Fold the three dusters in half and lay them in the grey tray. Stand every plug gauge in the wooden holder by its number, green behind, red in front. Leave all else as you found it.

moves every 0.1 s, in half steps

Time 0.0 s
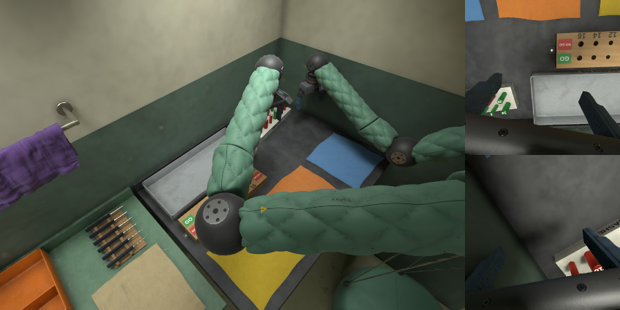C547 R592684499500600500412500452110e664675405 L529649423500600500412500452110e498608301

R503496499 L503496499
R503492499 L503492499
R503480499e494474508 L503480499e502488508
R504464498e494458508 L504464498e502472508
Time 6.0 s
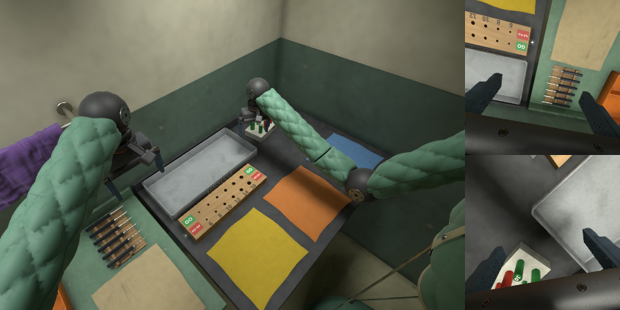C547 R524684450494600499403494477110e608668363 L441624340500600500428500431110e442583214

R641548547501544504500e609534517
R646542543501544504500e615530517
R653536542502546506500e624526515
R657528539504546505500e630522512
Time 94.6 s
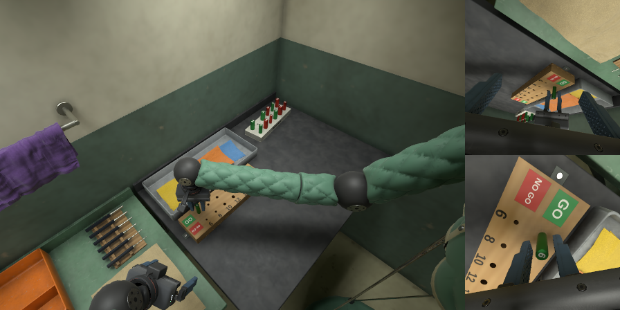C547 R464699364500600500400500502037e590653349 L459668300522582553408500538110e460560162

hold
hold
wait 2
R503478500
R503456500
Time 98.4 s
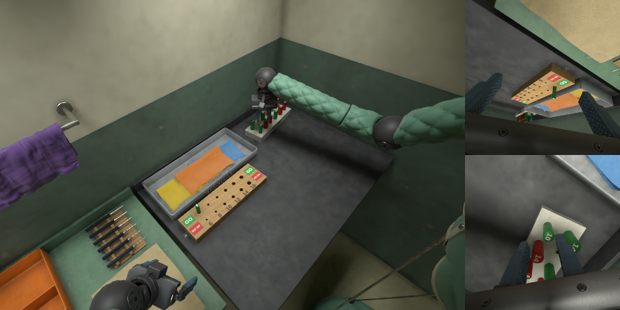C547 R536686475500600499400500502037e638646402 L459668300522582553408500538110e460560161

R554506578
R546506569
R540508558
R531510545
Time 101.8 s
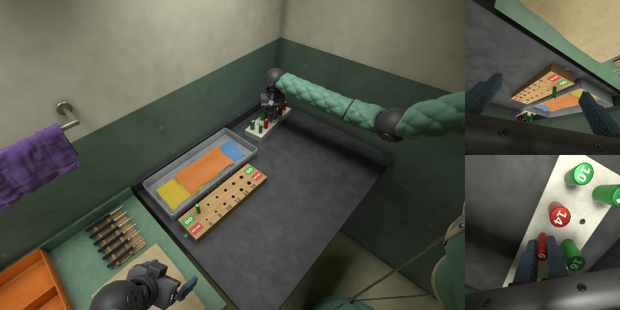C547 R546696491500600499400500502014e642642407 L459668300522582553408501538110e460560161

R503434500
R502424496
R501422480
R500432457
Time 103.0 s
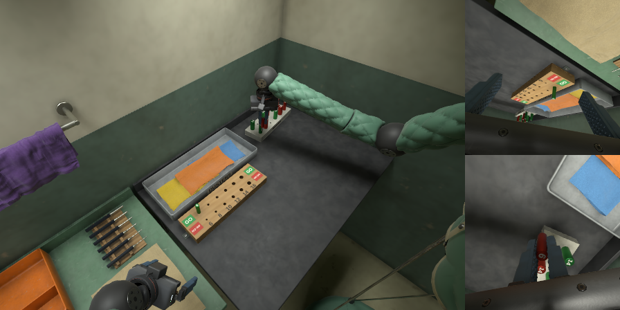C547 R530677456500600500400500502014e639650396 L459669300522582553408501538110e460560161

R442504405
R446504404
R450506403
R451506400
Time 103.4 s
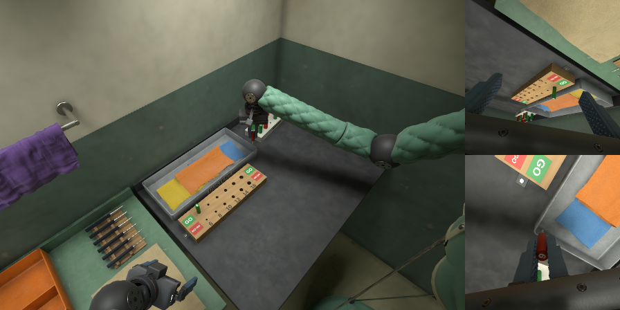C547 R518678436500600500400500502014e631655387 L459668300522582553408500538110e460560161

R455506399e461512457
R454506395e459512456
R457504395e459512453
R456506390e456512449
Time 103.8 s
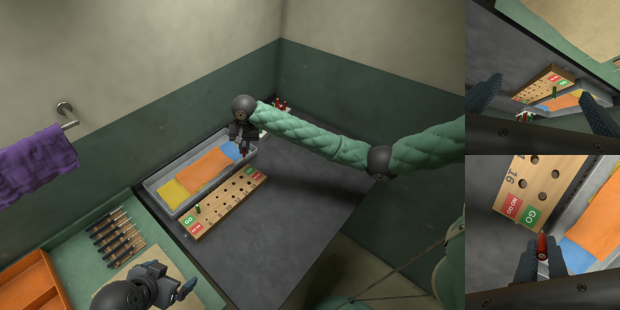C547 R508680414500600500400500502014e625658377 L459669300522582553408501538110e460560162

R458508393
R457508398
R456506400
R456506406
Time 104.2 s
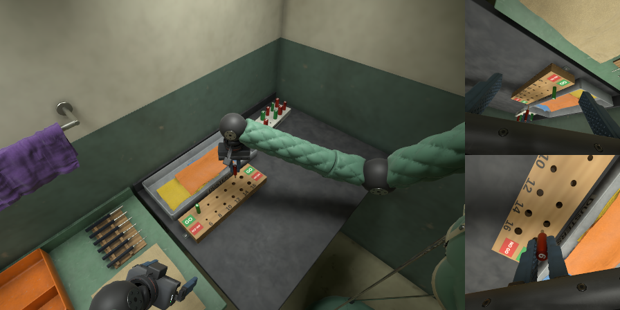C547 R499682393500600500400500502014e618661366 L459668300522582553408501538110e460560162

R457508410
R457510416e453496461
R456510427e454492468
R455510433
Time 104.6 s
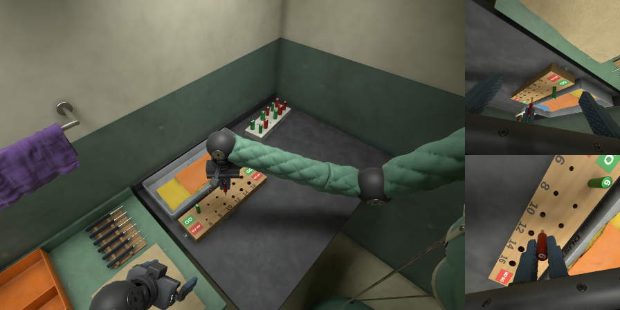C547 R489685375500600500400500502014e610661357 L459668300522582553408501538110e460560162

R458510442
R457510444
R458512449
R462512453
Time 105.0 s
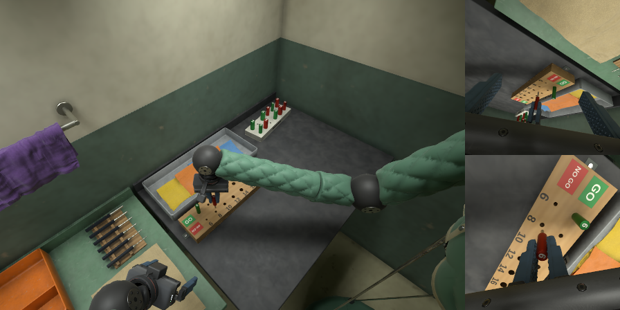C547 R479688364500600500400500502014e603660350 L459668300522582553408501538110e460560162

R464514455
R466512461
R478506474
R493500492
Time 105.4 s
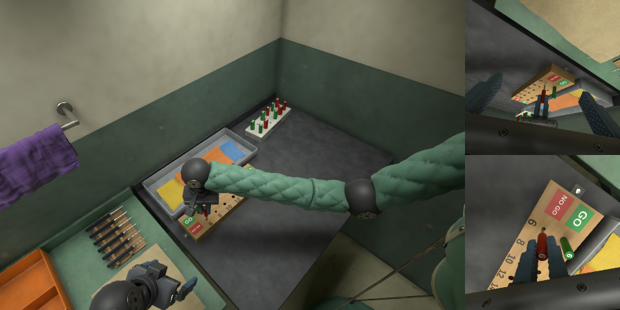C547 R472691356500600500400500502014e597658345 L459669300522582553408501538110e460560162

hold
hold
hold
R503502500
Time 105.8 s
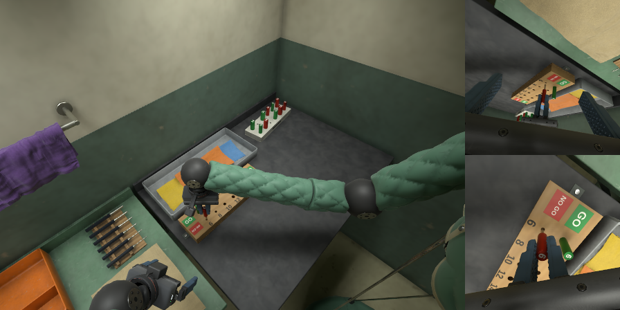C547 R472691356500600500400500502014e597658345 L459668300522582553408500538110e460560162

R502506499
R502506499
R503506500e488492508
R503506500
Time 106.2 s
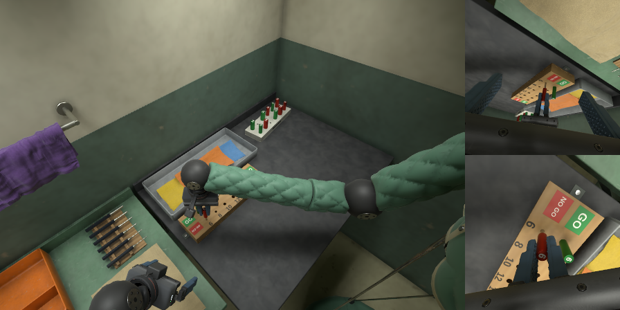C547 R472692356500600500400500502014e597658345 L459668300522582553408500538110e460560162

R504508502
R503510500
R503514500
R502518499
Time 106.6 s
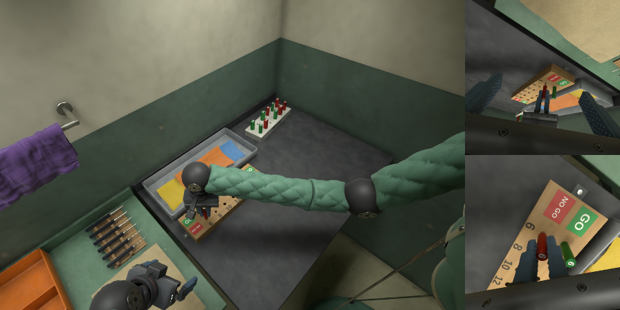C547 R472695356500600500400500502014e598658346 L459668300522582553408500538110e460560162

R503520500
R503512500
hold
hold
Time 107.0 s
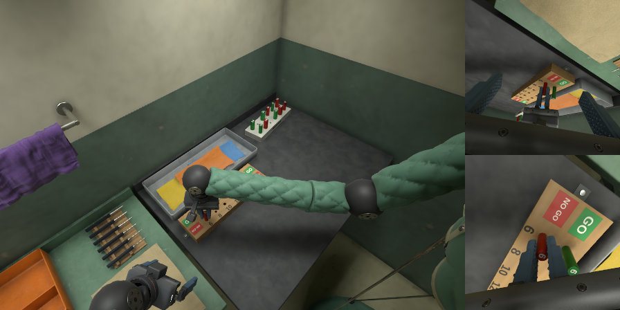C547 R472699356500600500400500502014e598658345 L459668300522582553408500538110e460560162

R503498500
R503498500500500500525
hold
hold
hold
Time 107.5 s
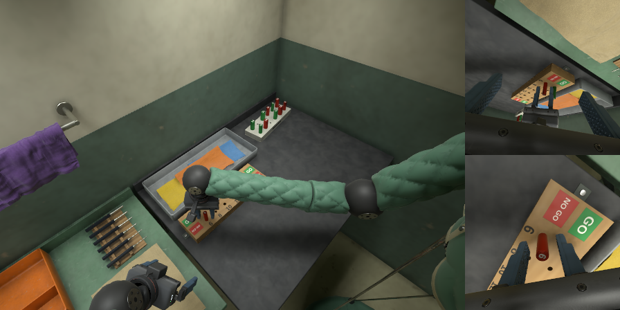C547 R472699356500600500400500502039e598658345 L459669300522582553408501538110e460560162

hold
hold
R503476500
R503456500
R503442500
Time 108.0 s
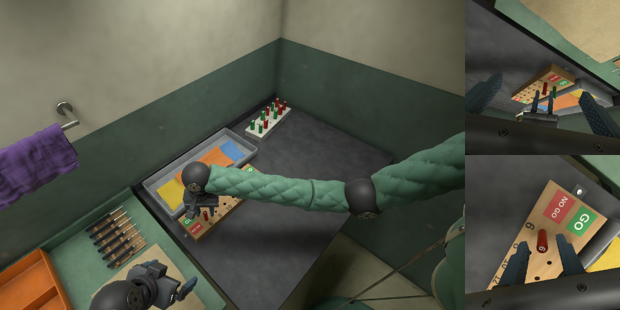C547 R472693356500600500400500502039e598658345 L459668300522582553408500538110e460560162

R504448499
R503466500
R502484499
R503496500
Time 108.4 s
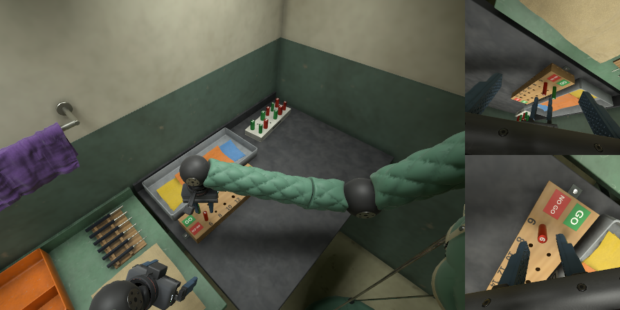C547 R472688356500600500400500502039e597658346 L459668300522582553408500538110e460560162

hold
R505496506
R521494537
R537490571e518498545
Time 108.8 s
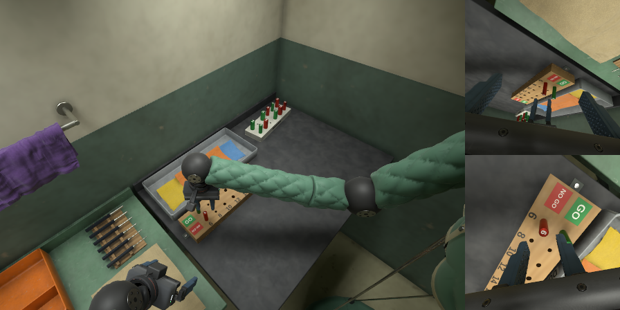C547 R473688359500600500400500502039e598658347 L459669300522582553408501538110e460560162

R548490593
R548488593
R550490594
R547492589
